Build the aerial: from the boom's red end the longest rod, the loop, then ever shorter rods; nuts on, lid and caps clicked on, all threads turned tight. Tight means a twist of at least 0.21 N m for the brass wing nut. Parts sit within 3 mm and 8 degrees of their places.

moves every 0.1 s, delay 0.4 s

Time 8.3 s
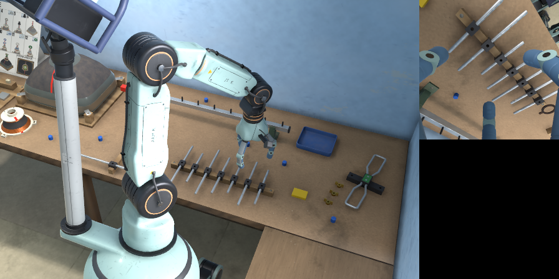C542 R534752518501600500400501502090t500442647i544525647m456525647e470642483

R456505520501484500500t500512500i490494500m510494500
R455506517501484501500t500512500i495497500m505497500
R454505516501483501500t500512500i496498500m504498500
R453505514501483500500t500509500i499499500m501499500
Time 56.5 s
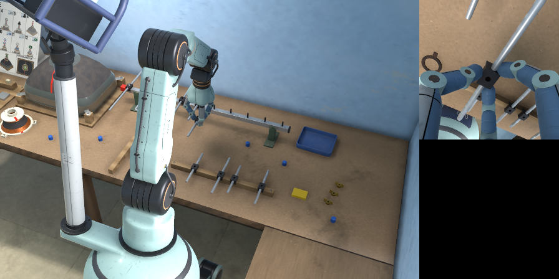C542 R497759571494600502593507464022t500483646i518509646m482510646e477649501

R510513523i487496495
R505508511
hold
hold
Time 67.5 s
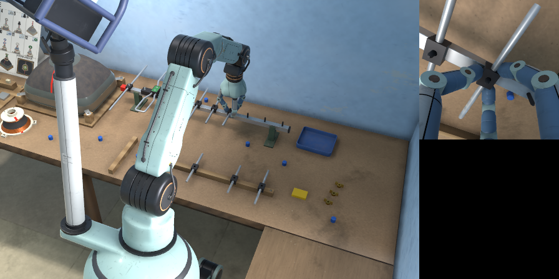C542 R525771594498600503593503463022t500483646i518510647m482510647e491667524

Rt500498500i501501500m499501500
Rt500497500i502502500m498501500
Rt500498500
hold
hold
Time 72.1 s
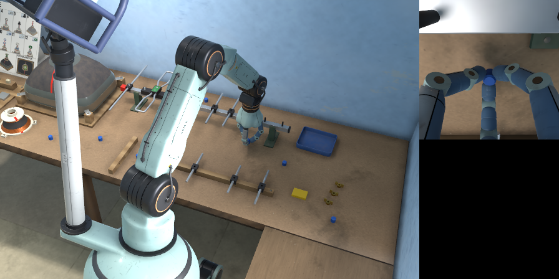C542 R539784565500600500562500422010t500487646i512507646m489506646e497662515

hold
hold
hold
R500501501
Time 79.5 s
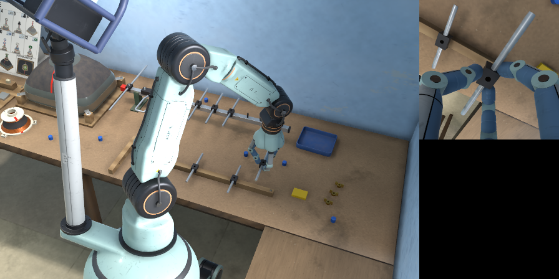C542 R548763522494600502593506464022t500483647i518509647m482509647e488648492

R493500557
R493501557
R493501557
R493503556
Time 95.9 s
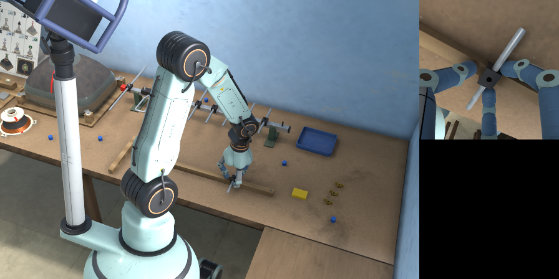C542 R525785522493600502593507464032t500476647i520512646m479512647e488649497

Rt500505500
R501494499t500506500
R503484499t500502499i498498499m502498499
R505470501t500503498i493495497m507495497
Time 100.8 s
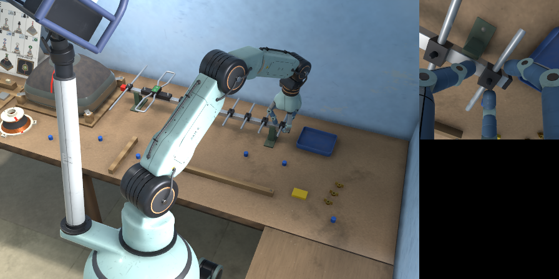C542 R570772576495600503592506462043t500470646i525514647m475515647e513676520

R501483499
R503478496
R505480493
R507488490
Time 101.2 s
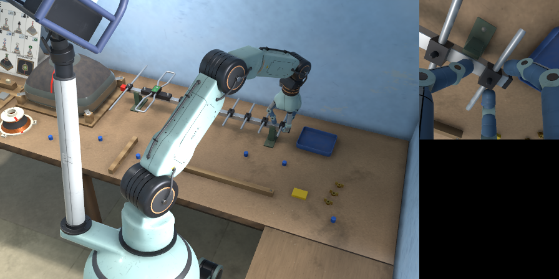C542 R570771576495600503592506463040t500471647i524514647m476514647e513676520

R507495491
R504498495
hold
hold
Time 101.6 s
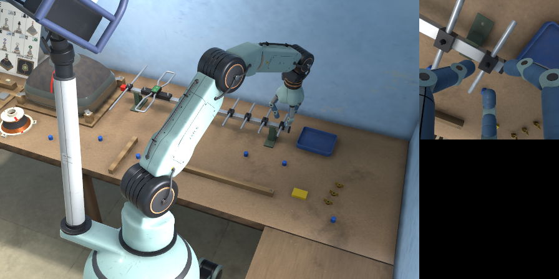C542 R572762574495600504592506462039t500473647i524514647m476514646e512673517

hold
Rt500498501i501501501m498501501
Rt500486504i512507504m488507504
Rt500470504i528516504m471516504
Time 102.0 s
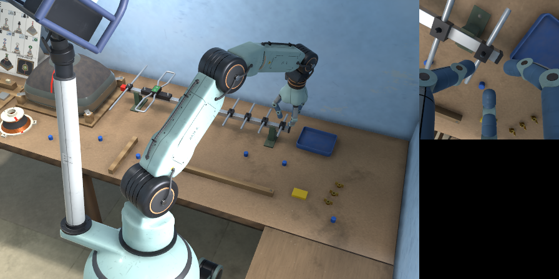C542 R574761572495600503592506462039t500473647i524514647m476514646e513673516

Rt500453500i540523500m460523500
Rt500459496i536521496m464521496
hold
hold
Rt500497499
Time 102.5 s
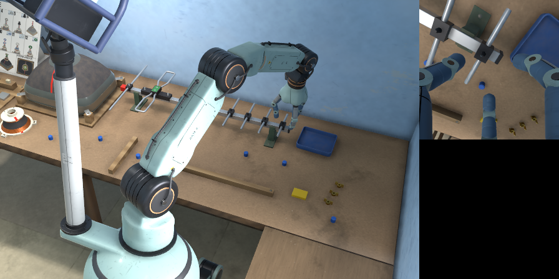C542 R574761572495600503592506462079t500452651i541524651m459524651e513673516

hold
Ri501500500
R501501498499501500500t500506500i495497500m505497500
R508503490499506500500t500513500i490494500m511494500
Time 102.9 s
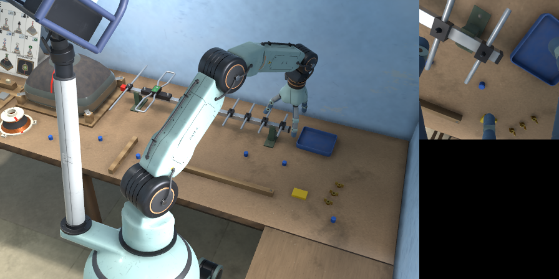C542 R574761572495600503592506462142t500419647i570541647m430541647e513673516

R515506481500511500500i490494500m510494500
R519508474500518501500t500509500i491494500m510494500
R522508471499523501500t500506500i490494500m510494500
R522508471499526500500t500505500i490494500m510494500
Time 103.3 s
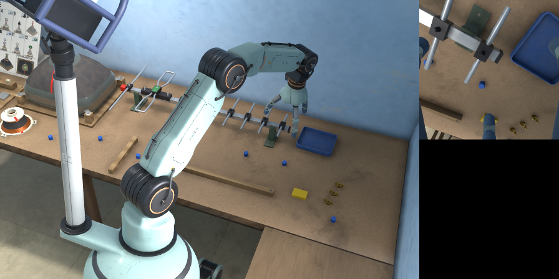C542 R575762570495600503591506459135t500424647i565538647m435538647e513673516

R521509472499527500500t500505500i490495500m510494500
R520508474499527500500t500507500i490495500m510494500
R519508475499527500500t500508500i490494500m510494500
R518508476499528500500t500508500i490494500m510494499
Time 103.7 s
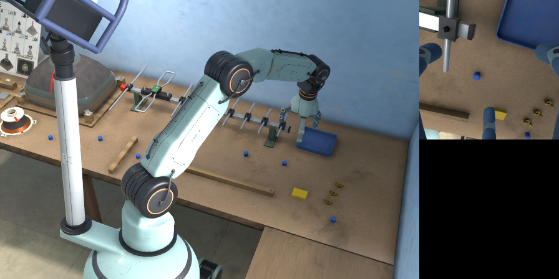C542 R583765560495600504576506436112t500434647i555532647m446531647e517673513

R518507476498528500500t500508500i490494496m510494494
R517506477498527500500t500509500i490494491m510494490
R518507476499527500500t500509500i489494487m511494488
R518508476499527500500t500511496i490494489m510494491
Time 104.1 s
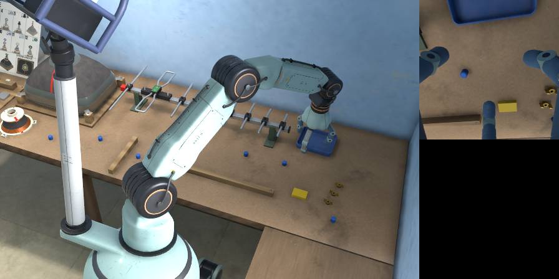C542 R592769548496600504543505410089t500442647i543525647m457525647e521674509

R518508476498528500500t500512492i491494494m510495495
R519510475498528500500t500512489i491495498m509495498
R520512474498527500500t500511489i495497499m505497499
R520516474498525499500t500510493i495498500m503498500
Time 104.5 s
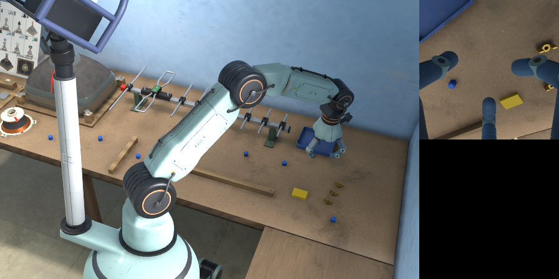C542 R601772536498600504497503400057t500455646i528516635m472516635e527676504

R518520475498523499500t500508497
R514522481499519499500t500506499i498499500
R509521489499513499500t500505500
R503513496499507500500t500496501i499499499m501499499
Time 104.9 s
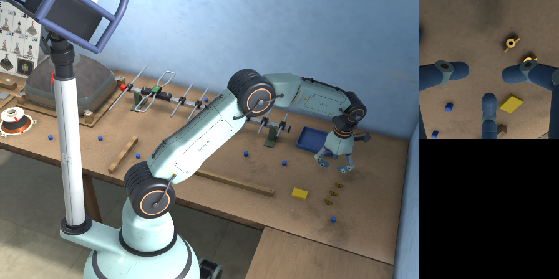C542 R609778525499600501457501410036t500470634i521512633m480512633e533681500

Rt500503500i500500499
R500500500
hold
R500502501500499500500
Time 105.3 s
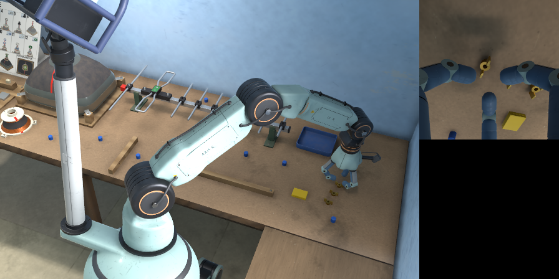C542 R613786519500600500439500421030t500476633i519511633m481511633e536685499

R500509503500496500500i500500501m500500501
R500518504500493500500
R501520503500494500500
R501517501
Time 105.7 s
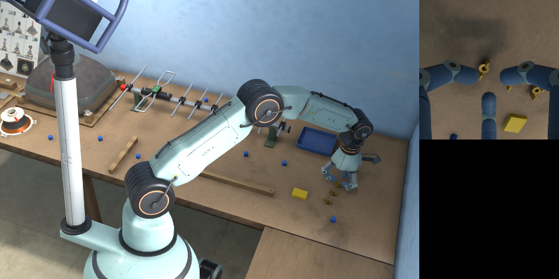C542 R613786519500600500438500421028t500478633i519511632m481511632e537686499

R500510500
hold
hold
Rt500505500i496498500m505498500
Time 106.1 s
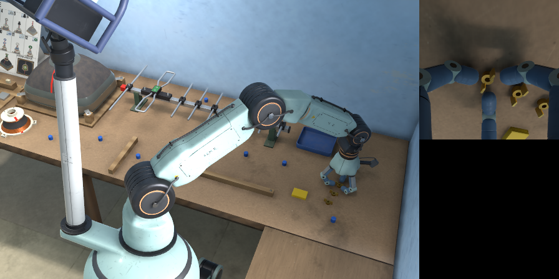C542 R614793520499600500445499417028t500478633i519511633m481511633e539690500

hold
Ri496498500
Rt500504500i496498500m504497500
Ri496498500m504497500
Rt500504500i496498500m504497500
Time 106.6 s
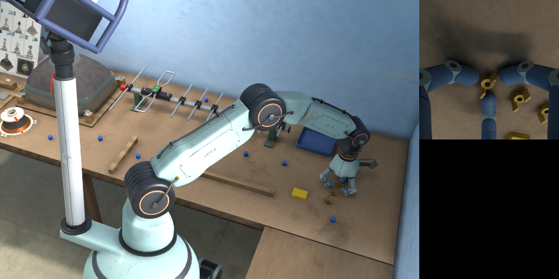C542 R614794520500600500445500417026t500479633i518511632m482510633e539691500

Rt500499500i496497500m500500501
Ri496497500m499500500
Ri496497500
Rt500503499i499499499m503498499
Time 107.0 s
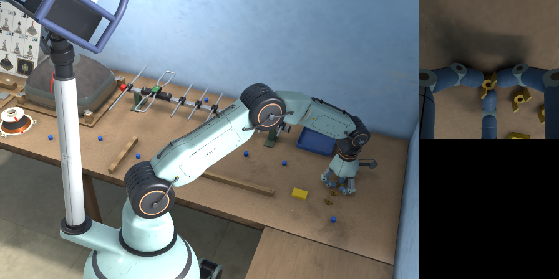C542 R614794520500600500445500417014t500485632i514508632m487507632e539691500

Rt500506497i497498497m507496496
Rt500508496i495497495m509495494
R500496500i494496495
R500485500t500506497m507495495
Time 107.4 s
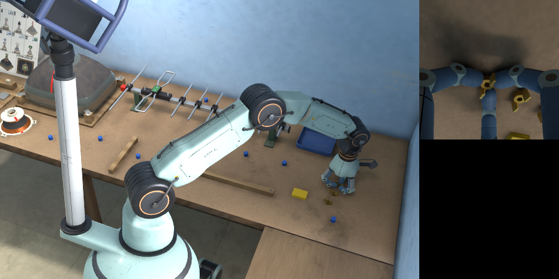C542 R614794520500600500445500417012t500484633i510506633m488507632e539691500

R500471500500497499500
R499460500500492500500
R495452502500488500500
R490447507500485500500
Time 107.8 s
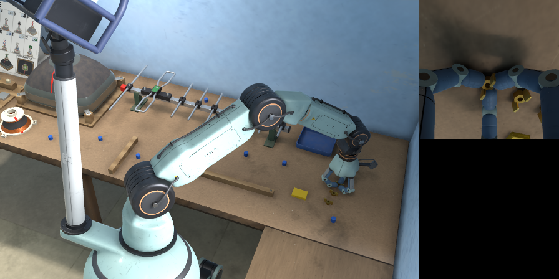C542 R614793520500600500445500417009t500486632i510506631m490506632e538689500

R479450514500482500500
R466461522500480500500
R456475529500478501500
R452488532500476501500
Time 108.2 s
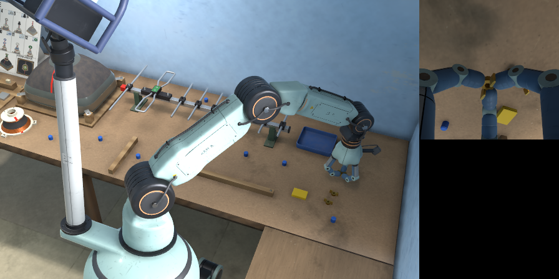C542 R612774521500600500456500410009t500486632i510506631m490506632e532679499

R451497532500475500500
R450500533500474500500
R449500533500473501500
R449500533500472501500i495496496m506494495
